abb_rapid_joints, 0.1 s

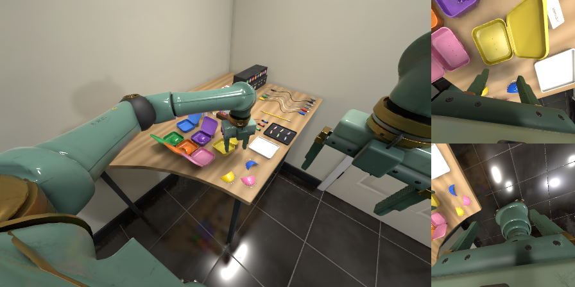R joints 134 26 -101 111 -94 101 -114, 428 -76 237, 0 0 -100, -28 -96 0, 110. L joints 89 34 -78 86 115 -113 131, 576 187 57, 0 0 -100, 69 -72 0, 60. Torso joints 223. Camera 188 43 479, 61 37 -70, 52 -86 0
T_ROB_R: MoveAbsJ [134.4,26.4,-101.3,111.4,-93.9,100.6,-114.3], vmax, fine, tool0;
T_ROB_R: g_MoveTo 110.0;
T_ROB_L: MoveAbsJ [89.0,33.9,-78.1,86.0,115.3,-113.3,131.4], vmax, fine, tool0;
T_ROB_L: g_MoveTo 60.0;
Set_torso [222.5];

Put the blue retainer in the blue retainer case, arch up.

T_ROB_R: MoveAbsJ [134.5,26.4,-101.3,111.4,-93.9,100.7,-114.3], vmax, fine, tool0;
T_ROB_L: MoveAbsJ [89.9,29.0,-79.8,85.2,115.4,-112.6,147.9], vmax, fine, tool0;
